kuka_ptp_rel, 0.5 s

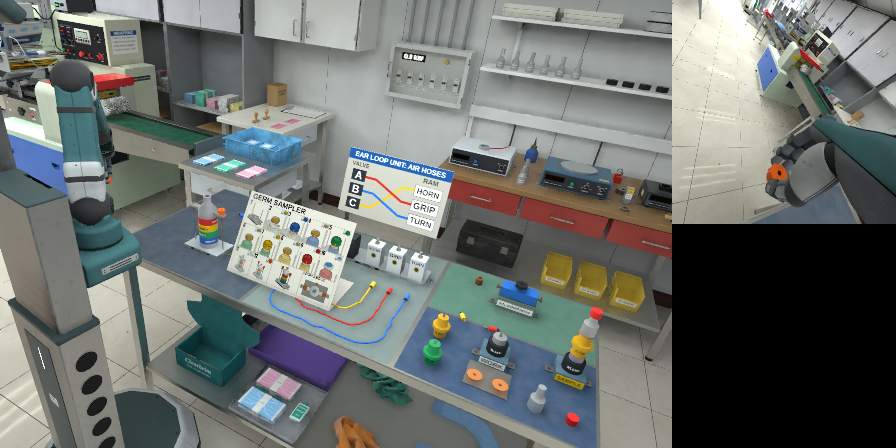R joints -53 5 131 7 -1, 323 372 1083, 1 0 -100, 60 80 1, 19, tips 15 27 124, 25 59 126, 7 62 126. Torso joints 701. Base. Camera -523 -1165 1786, 75 46 -47, 56 -83 9

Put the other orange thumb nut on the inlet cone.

PTP_REL {A1 0.13, A2 -0.10, A3 0.12, A4 -0.04, A5 -0.12}
GRIP(3.3)
SET_base({forward -0.1, left 0.0, turn_left -13.55})
